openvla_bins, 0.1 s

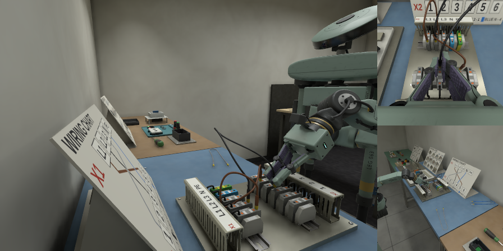R 207 122 453, -71 69 -15, -36 -17 92, 6. Base. Camera 307, -2 -98 -19

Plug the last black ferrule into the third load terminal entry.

129 127 128 128 128 128 0 128 128 128
